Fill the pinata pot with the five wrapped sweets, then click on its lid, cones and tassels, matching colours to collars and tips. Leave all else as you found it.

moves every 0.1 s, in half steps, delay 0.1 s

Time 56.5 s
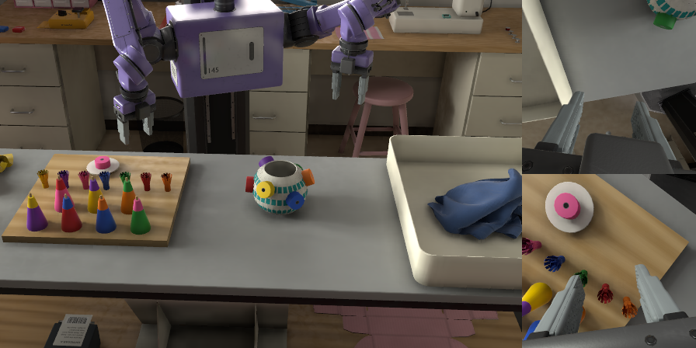C532 R413697613490598518579497561060e402597671 L558673620500600500409500542058e588629697

R371536536505536509500e522496503
R395546535503532508500e522500487
R420552528503526506500e515506476
R451542520
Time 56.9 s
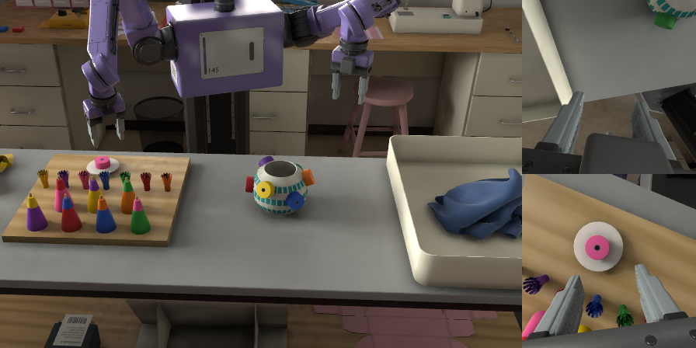C532 R395704619490597523589498545060e405596670 L558673620500600500409500542058e588629697

hold
hold
hold
hold
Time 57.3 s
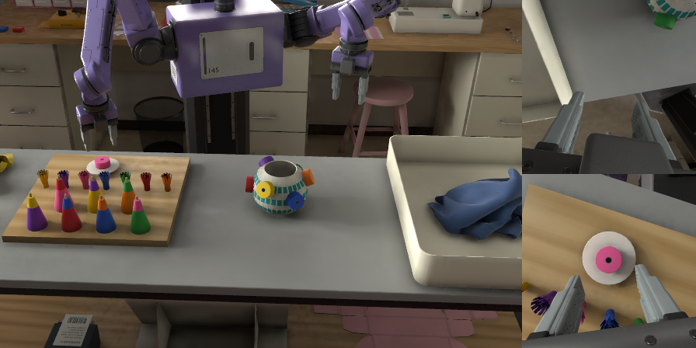C532 R392707620490597524591499542060e405597668 L558673620500600500409500542058e588629697

hold
R497526506500500502500
R494552513
R492574519
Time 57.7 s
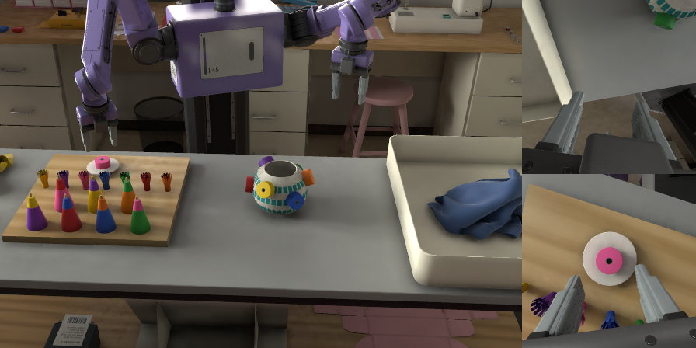C532 R392710621489597524591500542060e405598666 L558673620500600500409500542058e588629697

R491580521
R494568517
R494552513
R497530508
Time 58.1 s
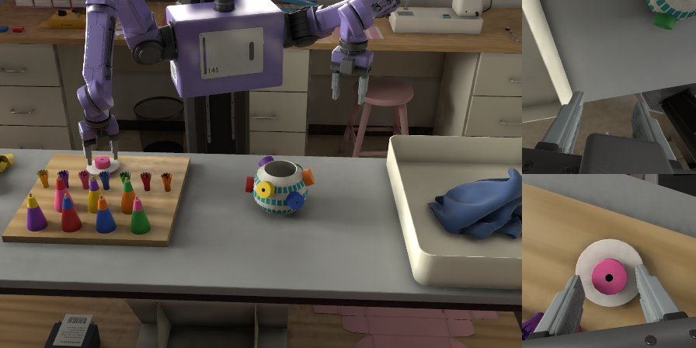C532 R390722624489596524591500543060e404601660 L558673619500600500409500542058e588629697

hold
hold
R500500500498500500475
hold
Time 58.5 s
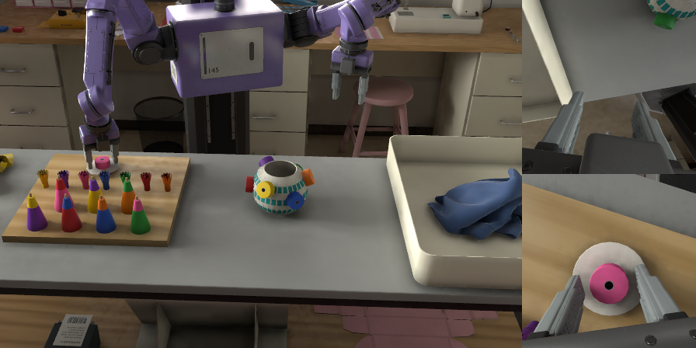C532 R390724624489597523591500543060e404602659 L558673620500600500409500542058e588629697

hold
hold
hold
hold
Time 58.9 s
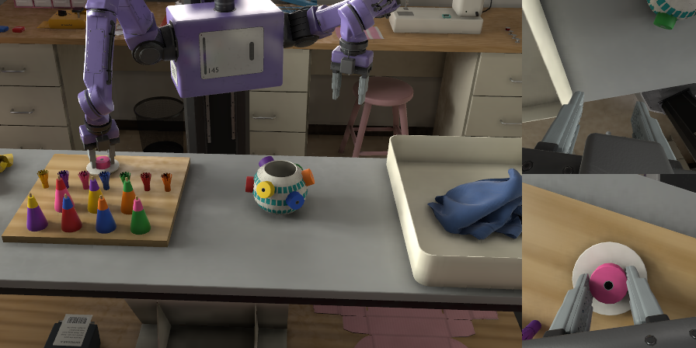C532 R390724624489597523591500543040e404602659 L558673620500600500409500542058e588629697

R500496500
R500476500500500500494
R504454499500496500500
R519434494500486500500
R537424491500474500500
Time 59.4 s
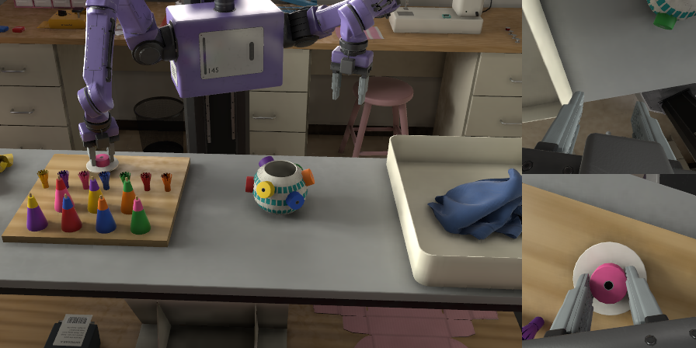C532 R390719624489597523590500544039e405599664 L558673619500600500409500542058e588629697

R565422482500464500500
R586426474502456500500
R603434468502454500500
R613444466500452500500
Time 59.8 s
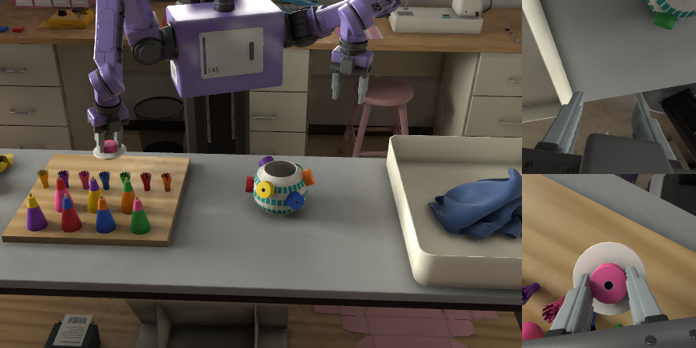C532 R401707621484597520579501561039e410595671 L558673620500600500409500542058e588629697

R619452464500452500500
R621458465500450500500
R623462465500450498500
R626466463500452498500
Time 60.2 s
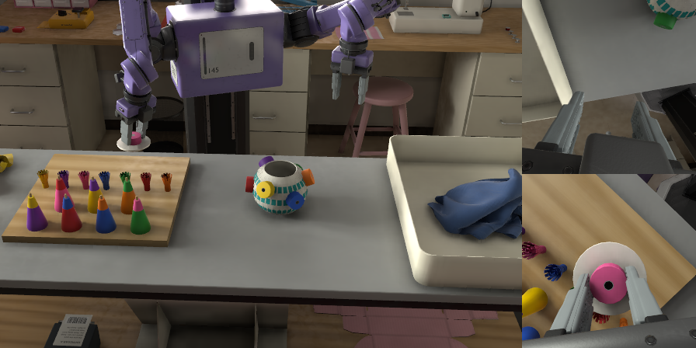C532 R421698615478596515559501581039e417595671 L558673620500600500409500542058e588629697

R626468463500452498500
R626472463500452498500
R628474461500450498500
R628476461500452498500
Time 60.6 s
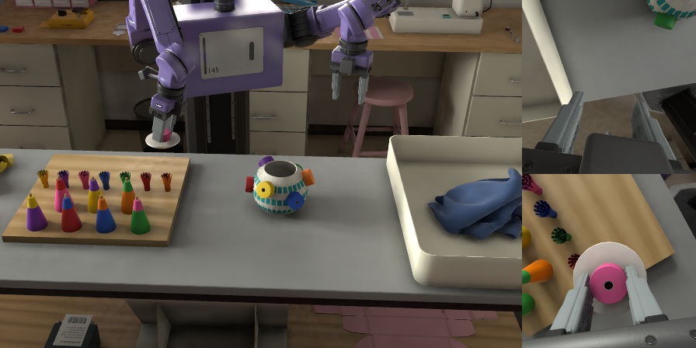C532 R441693609475596509534501594039e424597667 L558673620500600500409500542058e588629697

R628478461500452498500
R628480461498452498500
R628482461498450498500
R630482462498450498500
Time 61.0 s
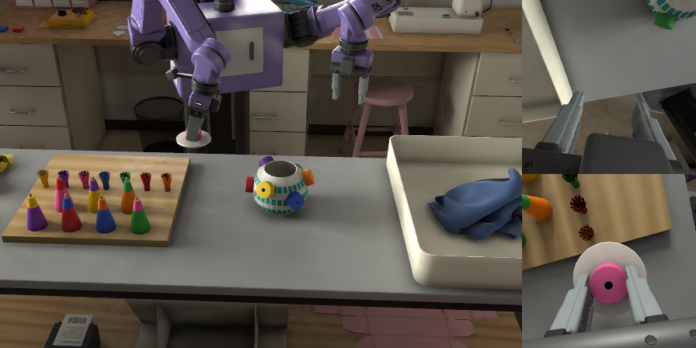C532 R463689602474596502507500600039e433601662 L558673620500600500409500542058e588629697

R630484462500452500500
R630486462500452500500
R630490460498452500500
R628492460498452498500
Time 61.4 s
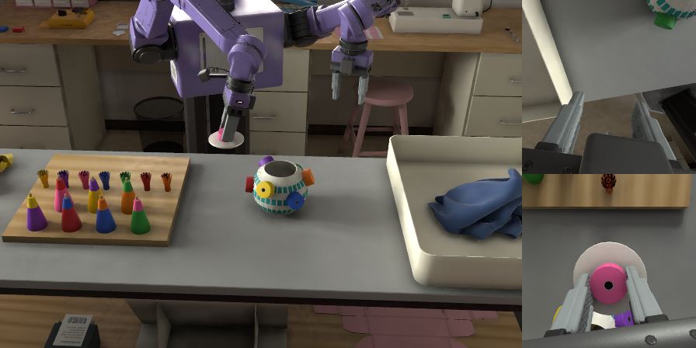C532 R484687596474596495479500598039e444610655 L558673620500600500409500542058e588629697

R626496461498452498500
R622504463498454498500e562590457
R603518468498458498500e552590456
R578532473498466498500e539582461
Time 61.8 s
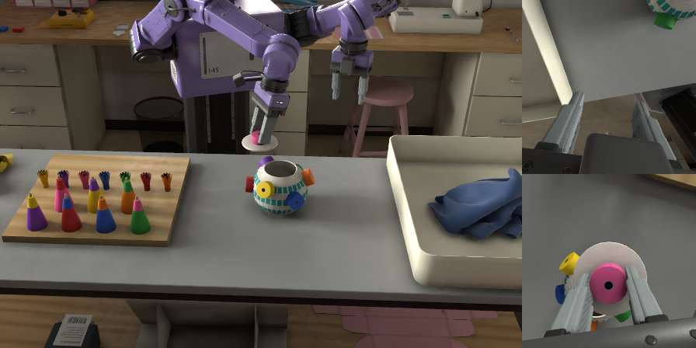C532 R505686590477597488453500588039e455624649 L558673620500600500409500542058e588629697

R547530482e523556477
R521518491498490500500
hold
hold
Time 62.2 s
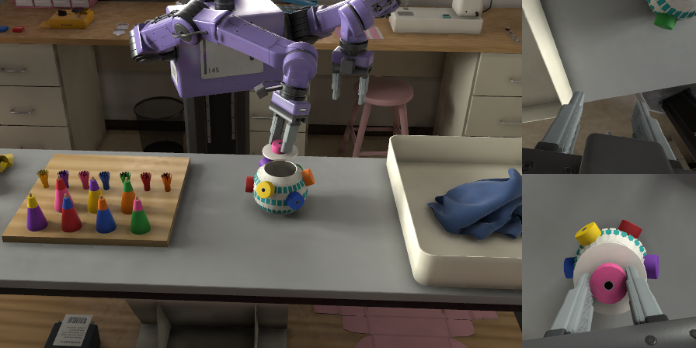C532 R513690587479597485443500582039e458631646 L558673619500600500409500542058e588629697

hold
hold
R499520496
R499540496
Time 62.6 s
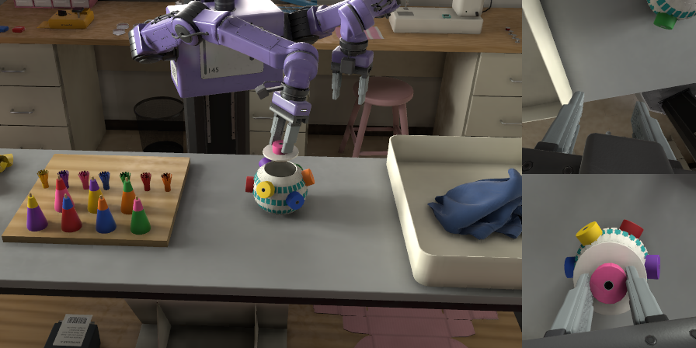C532 R513691587479597485443501582039e458631646 L558673620500600500409500542058e588629697

R499554496
R498554498
R500546500
R500534500
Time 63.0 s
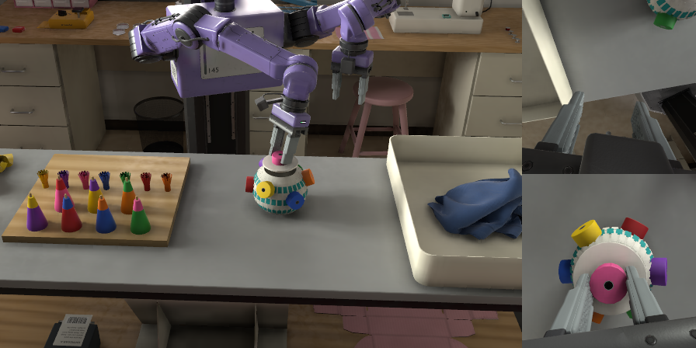C532 R513700587479597485443500582039e458633645 L558673619500600500409500542058e588629697

R500528500
R498524500
R498520500
R498520500
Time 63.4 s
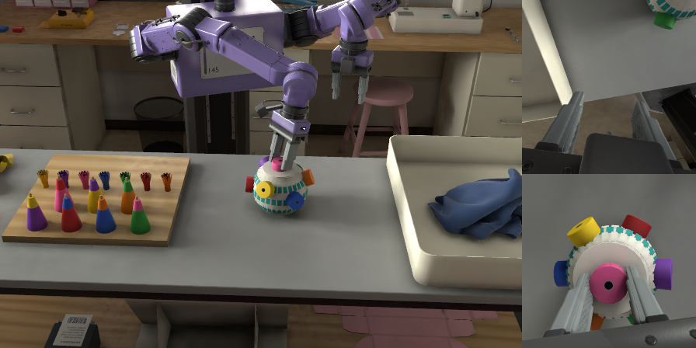C532 R513702587479596484443501582040e458634644 L558672620500600500409500542058e588629697

hold
hold
R498514498
R498508498
R499506496
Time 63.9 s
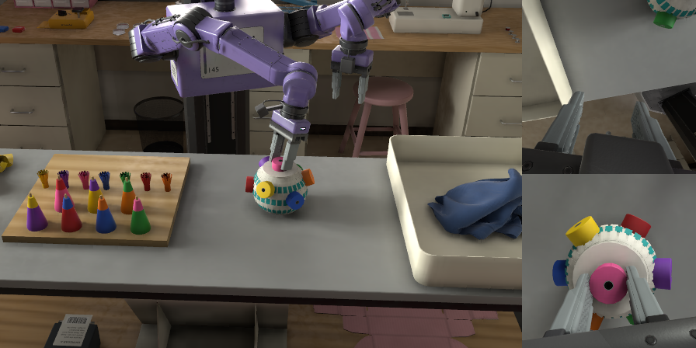C532 R513703587479597484443501582040e459634644 L558673620500600500409500542058e588629697

hold
hold
hold
R499500496
R499496496
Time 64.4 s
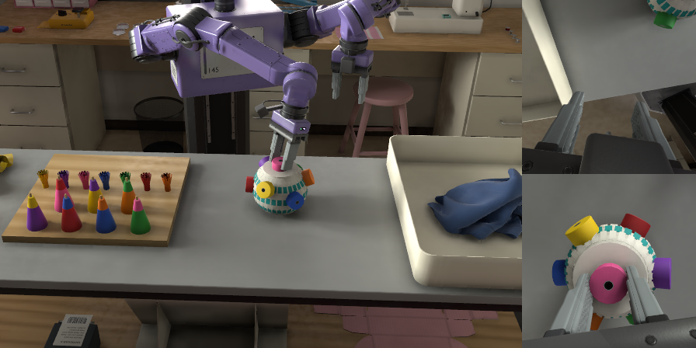C532 R513702587479597485443501582040e458634644 L558673620500600500409500542058e588629697

R499494496
hold
hold
hold
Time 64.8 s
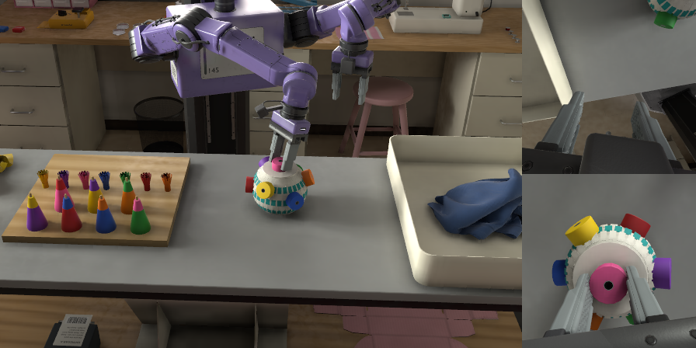C532 R513702587479597485443500582040e458634644 L558673619500600500409500542058e588629697

hold
R500494502500500500515
hold
hold
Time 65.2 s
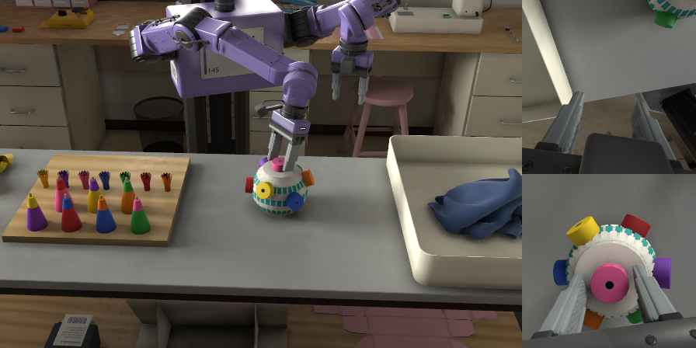C532 R513702587479597485443501582055e458634644 L558673620500600500409500542058e588629697

hold
R500486504500502500500
R501456510500504498500
R480438516499512494500
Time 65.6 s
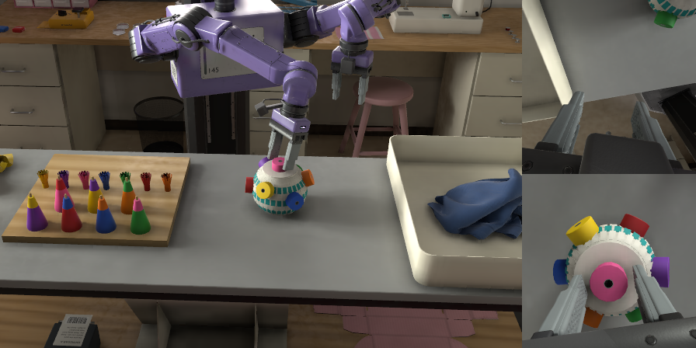C532 R513699587479597485443501582055e458633645 L558673619500600500409500542058e588629697

R441442521499522490500
R401460520498532486500 L483502492
R375476515498536482500e379400513 L457506476
R364486509498538482500e373416514 L425512458
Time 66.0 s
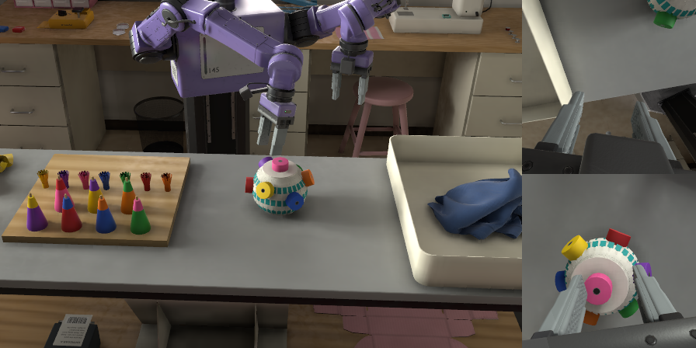C532 R501692590484598486457506590055e445617647 L556673618500600500409500542058e587629696

R360492505500540482500 L402514447
R361496501500540482500 L391518438
R361498497500540482500 L388522432
R362498491498540482500 L388528426
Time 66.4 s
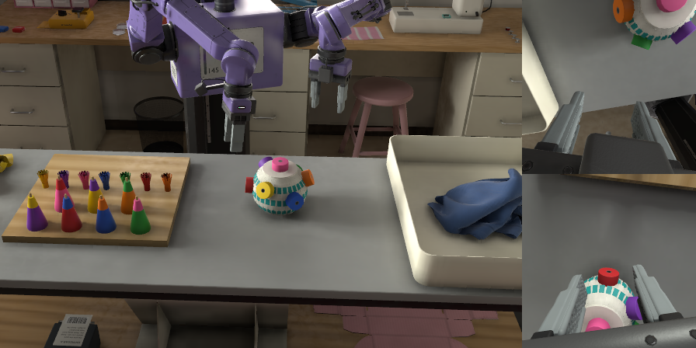C532 R478690590492599488479510597055e425607651 L540676609500600500409500542058e576629684

R363500487498540482500 L391534422
R363500483498540482500 L395538420
R365502481500540484500 L403540421
R366502479500540484500 L416542429
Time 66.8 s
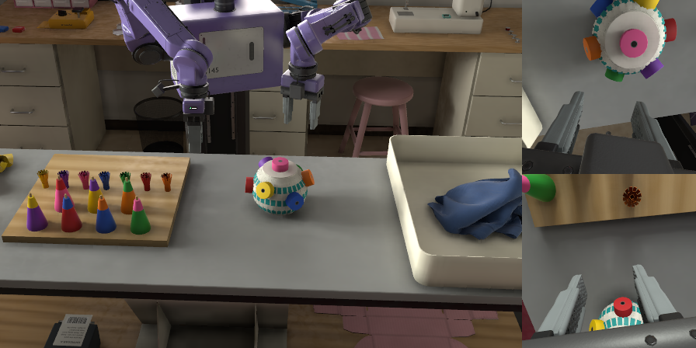C532 R455690587500599488503512599055e407604655 L522682596500600501409500542058e559633671

R366504477498540484500 L435548441498500500500
R366504473498540482500e406514525 L457544460
R367504471498540484500e410520523 L479530477
R367506469498540484500e417524520
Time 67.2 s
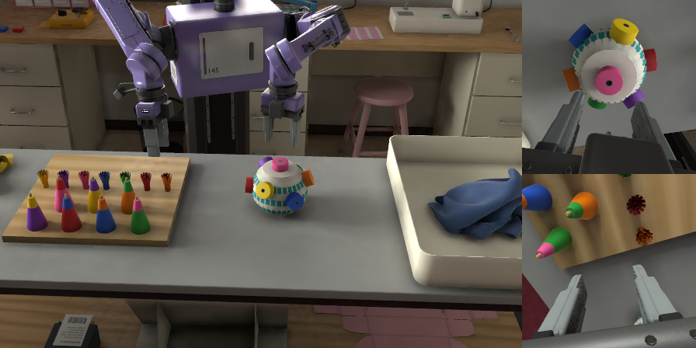C532 R433691583508599486527512596055e391606659 L513689588500600501409500542058e548639664

R367508467498540484500
R368508463498538484500
R368510459498540482500
R370514458498540484500
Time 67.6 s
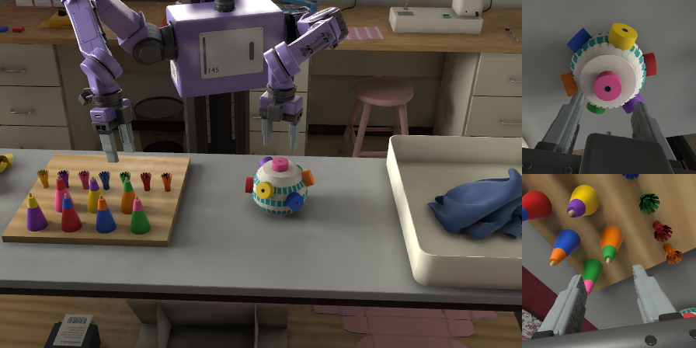C532 R411692577514597482549509587055e379611662 L513689588500600500409500542058e547639664

R370516456498540484500
R375522454498538484500
R381526453498538484500
R399536453498534486500
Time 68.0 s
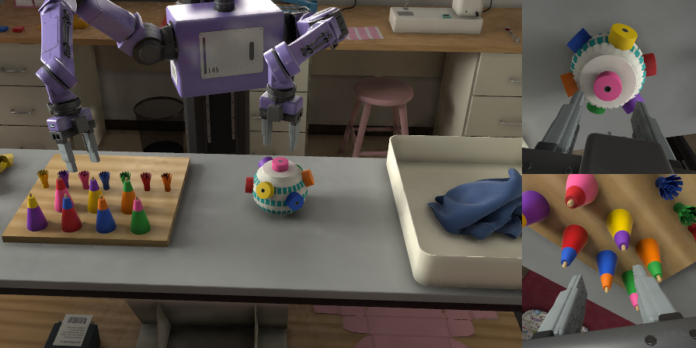C532 R390695569520595478567503574055e372618661 L513689588500600500409500542058e547639664

R425546456497528490500
R456544468497518494500
R480530481499510496500
hold
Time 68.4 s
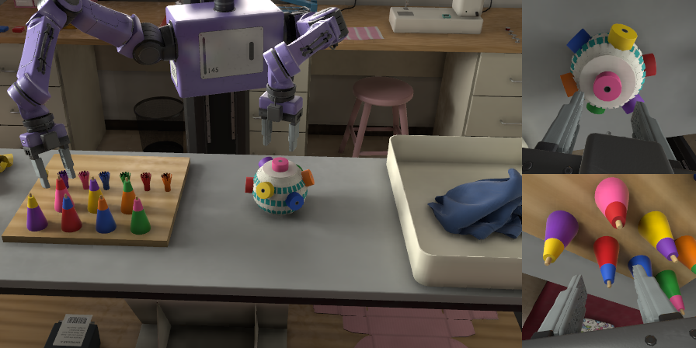C532 R380702563522594474576500565055e369624657 L513689588500600500409500542058e547639664

hold
R500500500
hold
R502504498 L500504500
R509528491e499514488 L500522498
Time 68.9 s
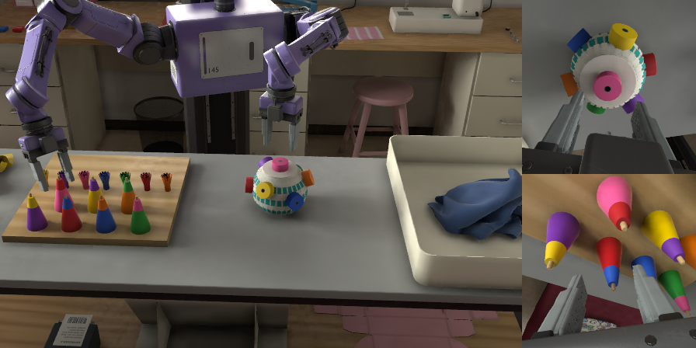C532 R380703563522594474577500564055e369624657 L513689588500600500409500542058e547639664

R518558484498500502500e503524474 L501544494
R523588475e507538459 L501562494
R524602471 L501568494
R519588476 L500558498
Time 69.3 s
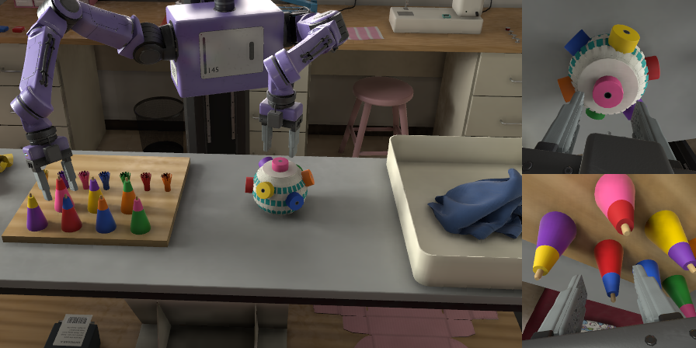C532 R383712560522594474576501564055e370630651 L513696587500600500409500542058e548643663

R514564484 L502546500
L502526502
R504514497
hold
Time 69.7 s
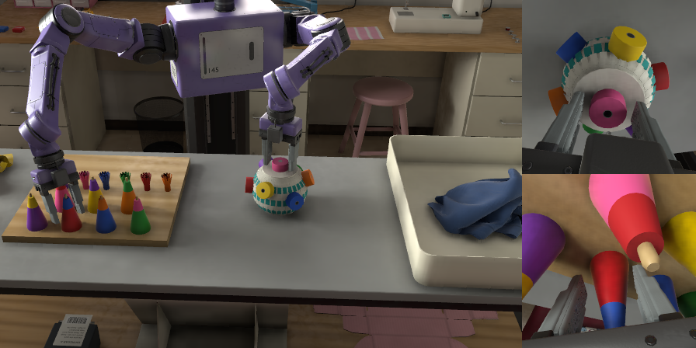C532 R385723558522594473576501564055e371633647 L513703587500600500409500542058e549646663

R500500500500502500482 L500500500500500498476
hold
L500500500
hold
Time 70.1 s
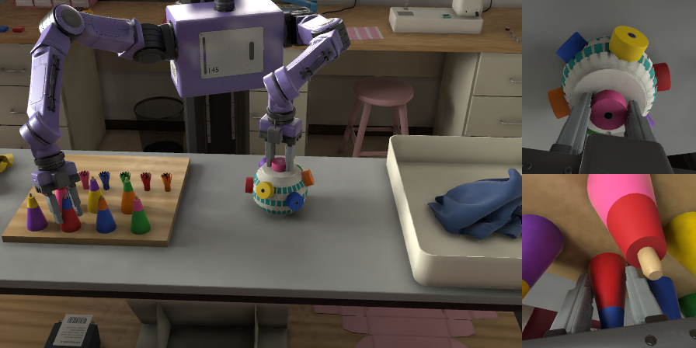C532 R385723557521594473577501564039e371633647 L513704587501600500409501542041e549646663

R502496500 L500500500500502500500
R502476500 L500500500500510500492
R502452500 L500500500500520500500
R504424502 L500500502500528500500
R507406505502500498500 L500500502500530500500
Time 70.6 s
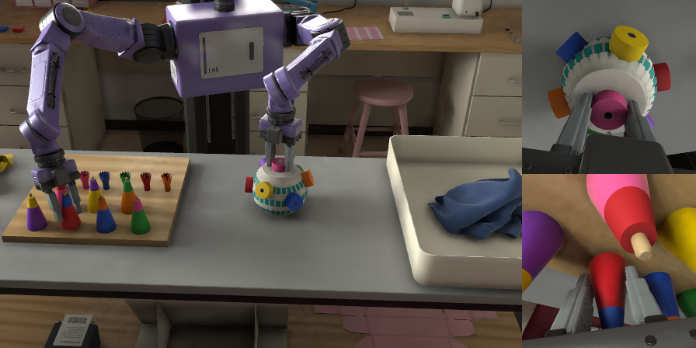C532 R385718557521594473577501564039e372630649 L513704587500600500412500548041e549646663

R517396508511508495500 L502504502500522500500
R527394513521518493500 L502508500
R532408516530526490500 L502510500
R534426518534530488500
